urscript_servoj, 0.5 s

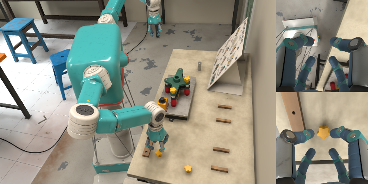R joints 107 113 -126 133 -91 65 -78, 279 -454 75, 0 0 -100, 39 -92 0, 41, tips 0 -27 123, 27 0 123, 0 27 123, -27 0 123. L joints 103 93 -87 130 -69 85 96, 337 323 212, -1 0 -100, 77 63 -1, 41, tips 0 27 123, 27 0 123, 0 -27 123, -27 0 124. Torso joints 395. Base. Camera 290 -1119 983, -7 75 -66, 99 -2 -13
servoj([1.8599, 1.9768, -2.1913, 2.3136, -1.5915, 1.1338, -1.3700]) # right
rq_move(172) # right
set_thumb([0.000, -0.027, 0.123]) # right
set_index([0.027, 0.000, 0.123]) # right
set_middle([0.000, 0.027, 0.123]) # right
set_ring([-0.027, 0.000, 0.123]) # right
servoj([1.8003, 1.6173, -1.5103, 2.2697, -1.1995, 1.4767, 1.6701]) # left
rq_move(173) # left
set_thumb([0.000, 0.027, 0.123]) # left
set_index([0.027, 0.000, 0.123]) # left
set_middle([0.000, -0.027, 0.123]) # left
set_ring([-0.027, 0.000, 0.124]) # left
set_torso([0.395])
set_base([0.000, 0.000, 0.0000])

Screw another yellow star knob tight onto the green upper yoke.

servoj([1.8344, 1.9541, -2.2052, 2.2972, -1.6084, 1.1026, -1.4189]) # right
rq_move(163) # right
set_thumb([0.000, -0.031, 0.123]) # right
set_index([0.031, 0.000, 0.123]) # right
set_middle([0.000, 0.031, 0.123]) # right
set_ring([-0.031, 0.000, 0.123]) # right
rq_move(172) # left
set_thumb([0.000, 0.027, 0.124]) # left
set_index([0.028, 0.000, 0.123]) # left
set_ring([-0.027, 0.000, 0.123]) # left
set_base([0.000, 0.000, -0.0001])
